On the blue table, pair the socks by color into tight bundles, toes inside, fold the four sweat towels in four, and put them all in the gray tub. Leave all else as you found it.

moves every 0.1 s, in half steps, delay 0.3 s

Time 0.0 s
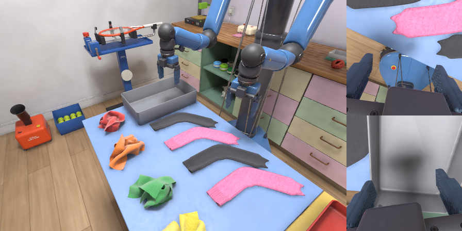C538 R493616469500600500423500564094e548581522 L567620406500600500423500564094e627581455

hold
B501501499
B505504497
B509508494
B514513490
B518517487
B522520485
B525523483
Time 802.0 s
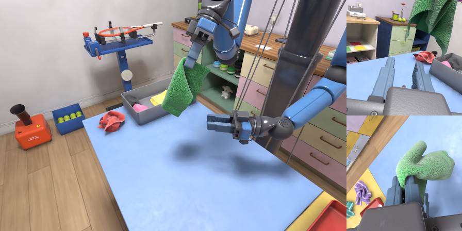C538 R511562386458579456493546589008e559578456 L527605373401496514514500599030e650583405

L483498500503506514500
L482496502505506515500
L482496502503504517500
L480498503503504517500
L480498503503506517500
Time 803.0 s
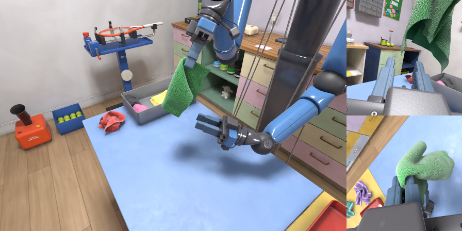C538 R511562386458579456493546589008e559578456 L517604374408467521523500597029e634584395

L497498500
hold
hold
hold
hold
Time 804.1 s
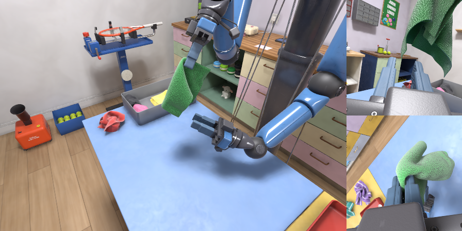C538 R511562386458579456493546589008e559578456 L515603374410461521523500597027e628584392

L479492505502496510500
L482494505503496508500
L486494503502496507500
L492496503
L499498501499498501500
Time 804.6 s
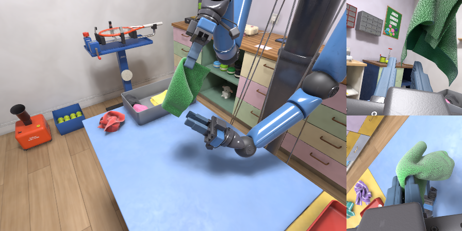C538 R511562386458579456493546589008e559578456 L509601375414452516519499598024e620583390

hold
hold
L496498501
L492496503
L489492503
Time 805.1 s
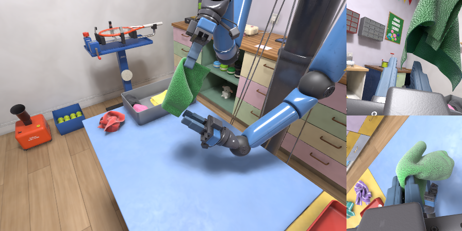C538 R511562386458579456493546589008e559578456 L508600376414450515517500599024e618582389

L489490503501502501500
L487492502
L487492502
L487492502
L489492503
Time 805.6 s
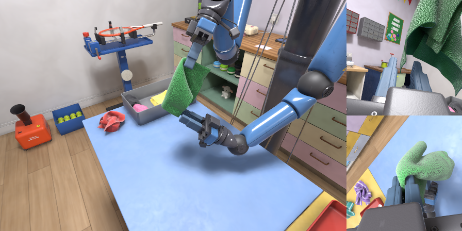C538 R511562386458579456493546589008e559578456 L505599376415450515518500598024e616582389

L489494503
L490494502
hold
L499498501
hold
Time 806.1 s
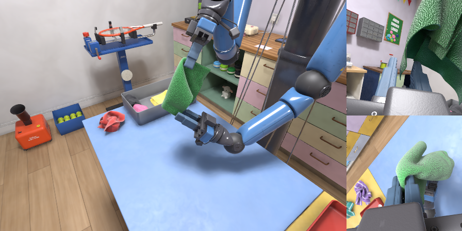C538 R511562386458579456493546589008e559578456 L502597377415450515518500598024e614581389

hold
L501500501500500500476
hold
hold
hold
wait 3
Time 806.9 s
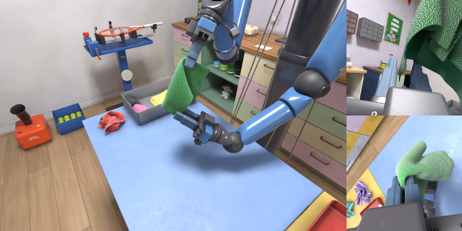C538 R511562386458579456493546589008e559578456 L501597377415450515518500598013e614581389

hold
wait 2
R497500503500496500500 L503494497498502493500
R496502507499494501500 L505488491496504487500
R497502509500492503500 L510486487493504482500
R496502510500492503500 L511484488491502480500
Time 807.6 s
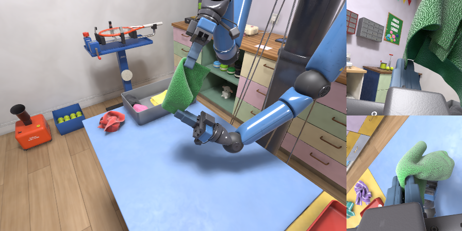C538 R511562386459579455492546589008e559578456 L501596377414452516519500598002e616582389

R493502510501492501500 L512482487490502479500
R492504511501490501500 L511480486490504476500
R492504511500490503500 L510480484491506475500
R493504510500490503500 L511480486491506475500
R495504509501490501500 L510480487490504476500
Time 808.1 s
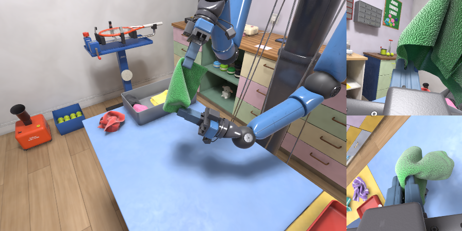C538 R509563388461579453485545588008e559579459 L504592374408469522522504598002e628584392

R495506509503490503500 L508480489488504478500
R496506507501490504500 L508480489484500479500
R496506507500490503500 L507480490481496482500
R496506507500490503500 L505478491478494485500
R496506507499490504500 L507478493478494485500
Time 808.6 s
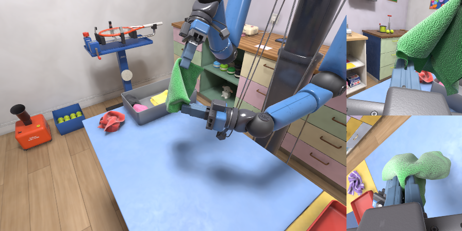C538 R507565391464579450475543587008e559580462 L506586370404493527527508596002e632584394

R497506506499490504500 L507476493477494483500
R497506506501490504500 L504476493476494485500
R499506504501490504500 L504476493476494485500
R497506503500490503500 L505478491478494485500
R497506503500490503500 L505480491478494485500
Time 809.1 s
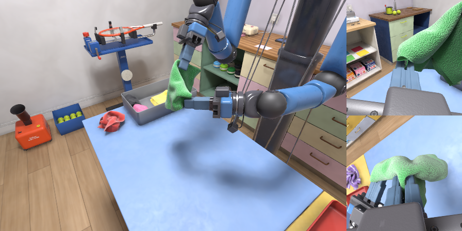C538 R506567393466577446464542583008e560581466 L508580367403516520523526594002e634584395

R497506503500490503500 L504480493476494485500
R499506504499488504500 L503480494476492488500
R499504504500488506500 L504482496474492489500
R499504501501490504500 L504482496474492489500
R497504500500490503500 L504484493476492491500
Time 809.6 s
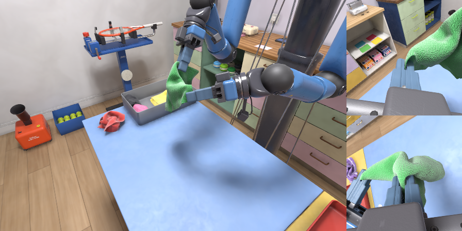C538 R505568393469576443455541580008e561581469 L510574365405531510523541588002e632584394

R496504499500490503500 L504484493474492492500
R496504499500490503500 L503484494473492491500
R497502500499488504500 L504486496474494489500
R499502501499488504500 L504486496476494491500
R499502501501490504500 L503486497476492491500
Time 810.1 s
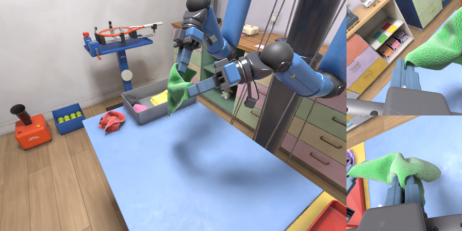C538 R505570394473575440445539574008e560582470 L511569363409541492521561576002e629584393

R497504500501490504500 L503486497476492491500
R499504499499488504500 L503488494476494491500
R500502500499488504500 L503488494476494491500
R500502503501488504500 L504488496476492488500
R501502501500488506500 L503488497476490488500
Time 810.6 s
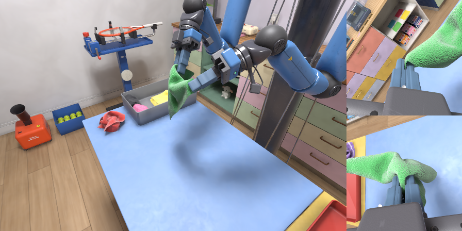C538 R504571394476574437436537567008e560582471 L512566362415546476523575562002e626584393

R500502500500488506500 L503488497476492488500
R500502500500486506500 L503490497477492486500
R500502500500488506500 L501490496479492488500
R500502500500490506500 L503490494480494489500
R500502500501490504500 L503492497483496492500
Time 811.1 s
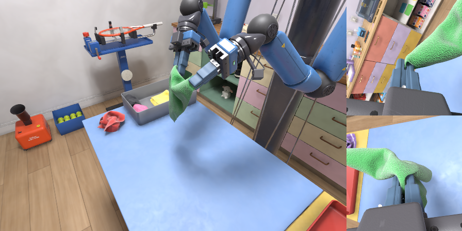C538 R504571394480573435426533559008e560582472 L513562361423548458528585545002e621583394

R500500500500492503500 L501494499487496493500
L501496499
R503500500
hold
hold
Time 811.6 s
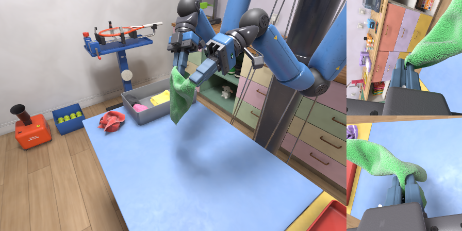C538 R504572394483573433421530553008e560582472 L513561360428547449533588535002e618582395

hold
R500500500501500501526
hold
hold
hold
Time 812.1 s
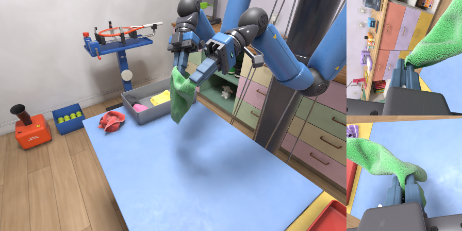C538 R504572394483573434421530553008e560582472 L513561360428547449533588535002e618582395

hold
hold
hold
hold
hold
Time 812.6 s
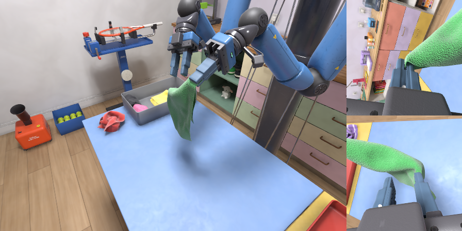C538 R504572394482573434421529553034e560582472 L513561360428548449533588535002e618582395

hold
hold
R499498518497498506500 L504496496499500501500
R499498535496496513500 L508494491
R502500544497494517500 L510494490497500500500
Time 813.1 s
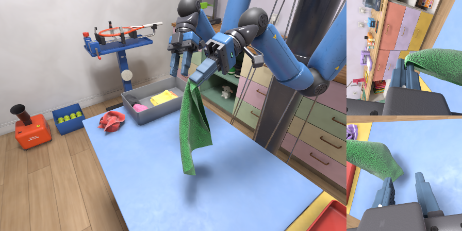C538 R504572394482573434421529553034e560582472 L513561360429548449533588535002e618582395

R507500545496494518500 L511494488
R511504538493490519500 L510494490
R513512529490486516497 L507496490
R517526525488484516500 L505498491
R522538524486480514500 L505498491
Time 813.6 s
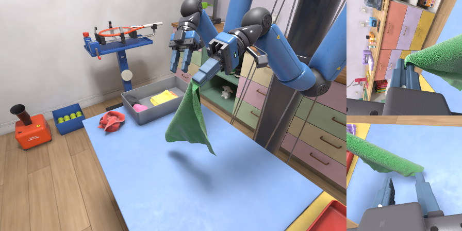C538 R505572404476567429414519547034e570584481 L515559357428546448533588534002e619583394

R524548524488478513500 L505498491
R523552522488480513500 L506498494
R520552517488482513500 L504498496
R519550512488482513500
R520552505487482510500 L500500497
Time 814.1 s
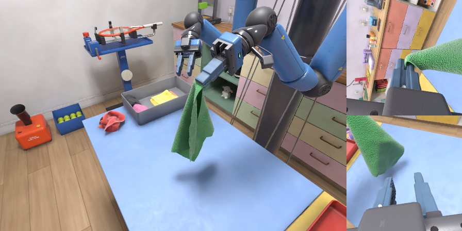C538 R511583411482554418405511528031e587583491 L517559355428546448533588534002e620583394

R523554497489484509500 L500500497
R524552492489484509500
R524550490490486507500
R521544490492488506500
R518534493493490504500 L501500499
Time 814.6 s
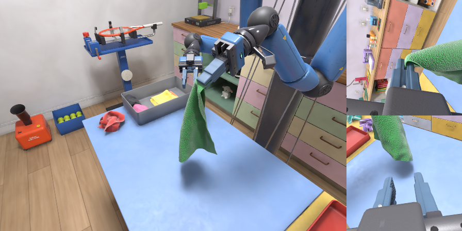C538 R516597412491544410401505513031e596581493 L517559354428547448533588534002e620583394

R508520497497494503500
hold
R500498500
hold
hold
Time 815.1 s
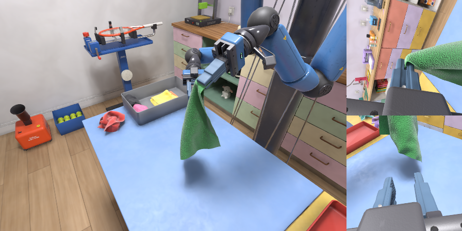C538 R520606410497538407400500503031e596581493 L517559354428547448533588534002e620583394

hold
R500500500
hold
hold
hold
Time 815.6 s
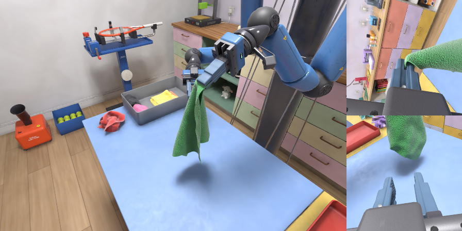C538 R520606410497538407400501504031e597581493 L517559354428547448533588534002e620583394

hold
hold
hold
hold
hold
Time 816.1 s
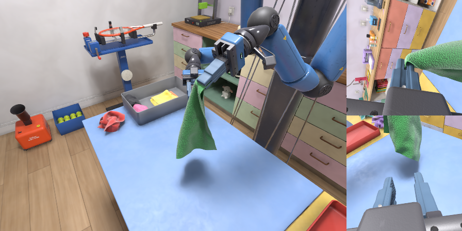C538 R520606410497538407400501504031e597581493 L517559354428547448533588534002e620583394

hold
hold
hold
hold
hold
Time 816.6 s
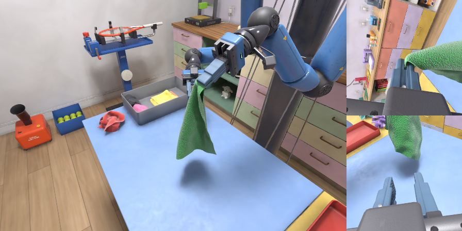C538 R520606410497538407400501504031e597581493 L517559354428547448533588534002e620583394

hold
hold
hold
hold
L501498501500498500500
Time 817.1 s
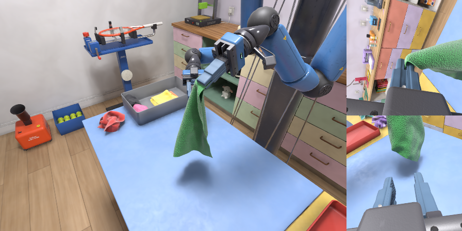C538 R520606410497538407400501504031e597581493 L517559354428547448533588534002e620583394

L500498500503494503500
L499498499507492507500
L500498497509490508500
L500498497509486508500
L497498497510484510500
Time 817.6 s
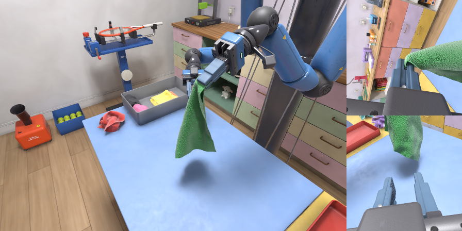C538 R520606410497538407400501504031e597581493 L517559354429546447530588537002e620583394

L497498497512484511500
L499498496513482512500
L499500496513482512500
L499498496514482511500
L499498499516480512500
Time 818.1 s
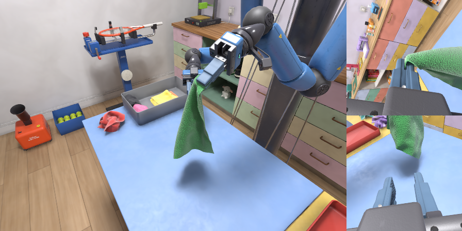C538 R520606410497538407400501504031e597581493 L517559353433545441514585550002e618582394

L499498499514480514500
L499498496513482512500
L499498496513482512500
L499498496513482512500
L497498497513484512500
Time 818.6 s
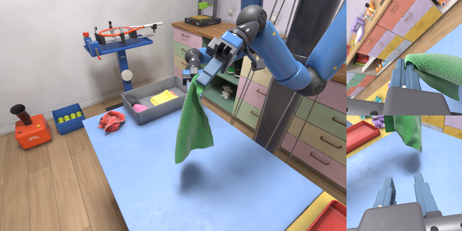C538 R520606410497538407400501504031e597581493 L516558352438546436496579561002e614582394

L499498499513484512500
L499498499512482514500
L499498496512480514500
L499498496513480515500
L499496496513480515500
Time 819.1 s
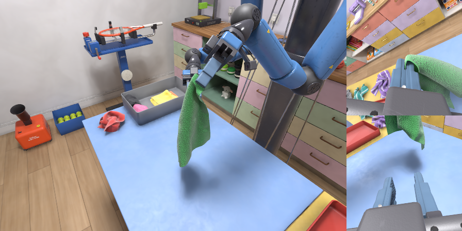C538 R520606410497538407400501504031e597581493 L516558351444547432476569568002e611581395

L499498496512482514500
L497498497512482514500
L499496499512482514500
L500498497510484513500
L500498497510484513500
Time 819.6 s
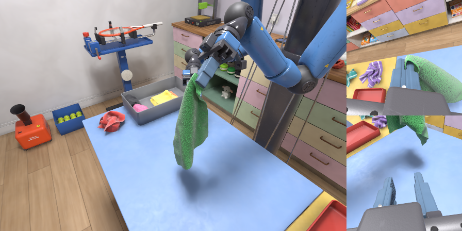C538 R520606410497538407400501504031e597581493 L515558350450548428454556569002e606579395

L499498499510486510500
L499498499509488508500
L499498499506490508500
hold
hold
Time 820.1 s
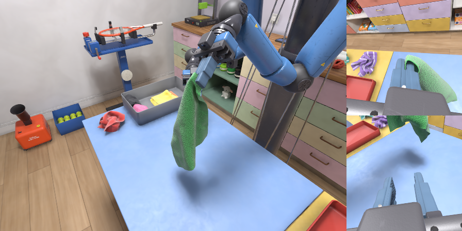C538 R520606410497538407400501504031e597581493 L515557349456550425438544566002e603578395

hold
hold
hold
hold
hold
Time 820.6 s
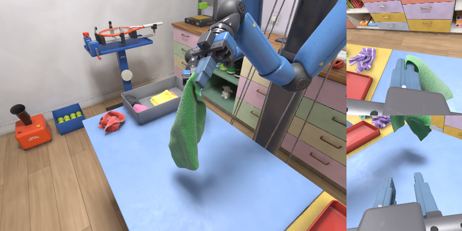C538 R520606410497538407400501504031e597581493 L515557349457550425435541564002e602578395

hold
hold
hold
hold
hold
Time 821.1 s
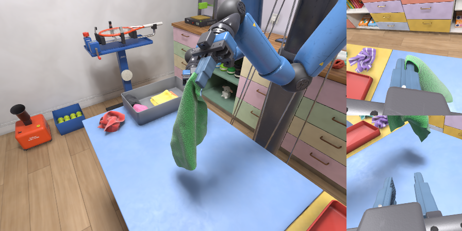C538 R520606410497538407400501504031e597581493 L515557349457550425435541564002e602578395

hold
hold
hold
hold
hold
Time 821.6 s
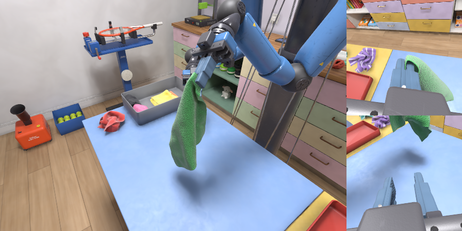C538 R520606410497538407400501504031e597581493 L515557349457550425435541564002e602578395

hold
hold
hold
hold
hold
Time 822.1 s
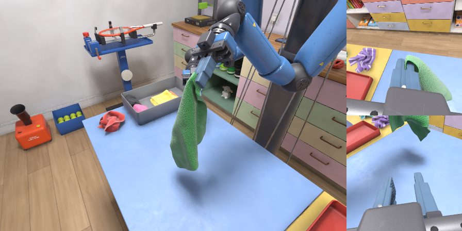C538 R520606410497538407400501504031e597581493 L515557349457550425435541564002e602578395

hold
hold
hold
hold
L497500500501496504500
L493500504504492507500
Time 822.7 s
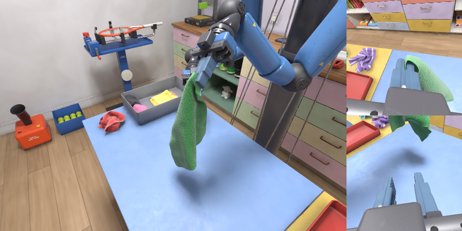C538 R520606410497538407400501504031e597581493 L515557349457550425435541564002e602578395

L490498507504488507500
L490500507503488508500
L489500506504488510500
L487498507506486511500
L487498507506484511500
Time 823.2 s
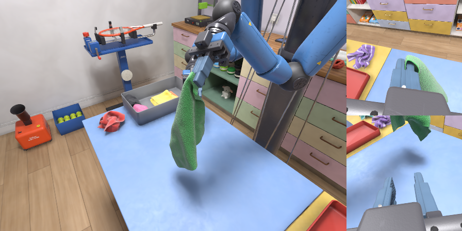C538 R520606410497538407400501504031e597581493 L512557351460549423427534559002e600577396

L487500507504484513500
L486500509504484513500
L486500509506484511500
L486498509507484513500
L486500509506484514500
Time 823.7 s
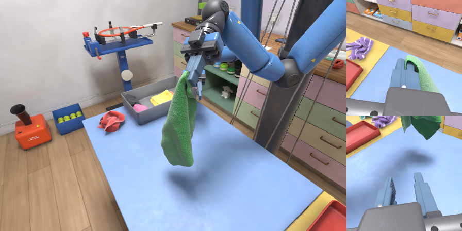C538 R520606410497538407400501504031e597581493 L508557353467549420416522549002e594574397

L485500507504484513500
L485500507504484513500
L486498509506484514500
L486500509507484513500
L486500509506484511500
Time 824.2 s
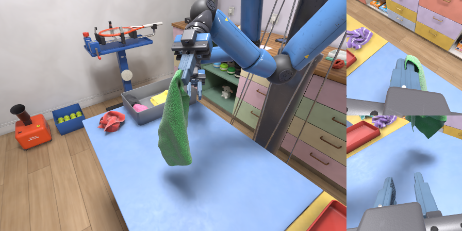C538 R520606410497538407400501504031e597581493 L505557355473550418408510537002e588571399

L487500507506484511500
L487498507506484511500
L487498507504486510500
L490500507504488510500
L490500507504488510500
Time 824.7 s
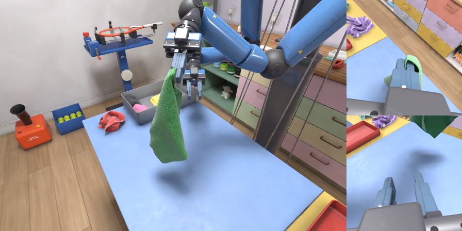C538 R520606410497538407400501504031e597581493 L500557357481552417402497521002e582566400

L492498506504488510500
L493500504503490508500
L494500503
hold
hold
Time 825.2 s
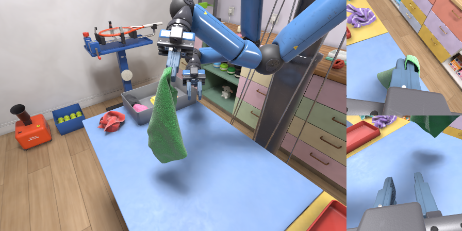C538 R520606410497538407400501504031e597581493 L498557358485553417401489511002e578563401

hold
hold
hold
hold
hold
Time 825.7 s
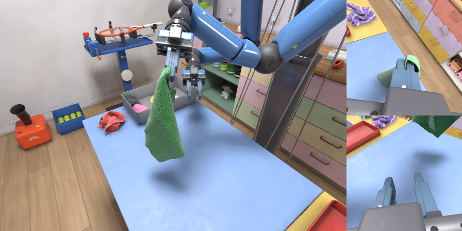C538 R520606410497538407400501504031e597581493 L498557359485553417401488511002e577563401

hold
hold
hold
hold
hold
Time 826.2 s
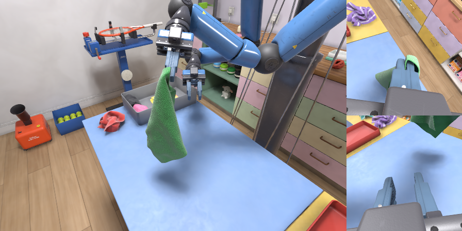C538 R520606410497538407400501504031e597581493 L498557359485553417401488511002e577563401

hold
hold
hold
hold
hold
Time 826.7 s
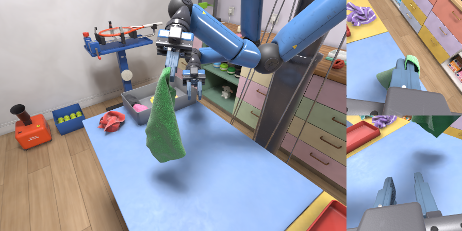C538 R520606410497538407400501504031e597581493 L498557359485553417401488511002e577563401

hold
hold
hold
hold
hold
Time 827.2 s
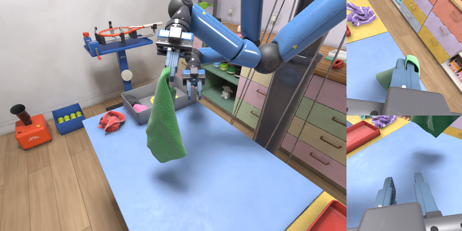C538 R520606410497538407400501504031e597581493 L498557359485553417401488511002e577563401

hold
R489498492499498501500
R476496482499494501500
R468496475500492500500 L500500500500498500500
R463494472499492499500
R458494471497490500500
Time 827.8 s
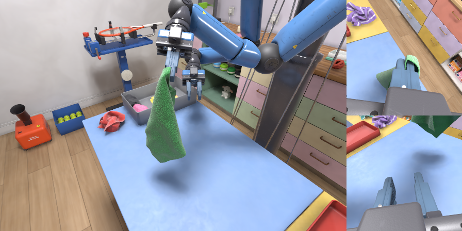C538 R519605409498537407400500502031e593582492 L498557359485553417401488511002e577563401

R460494470499490501500
R460494470500490500500
R461492468500490500500
R463492467499490501500
R465494467499488501497
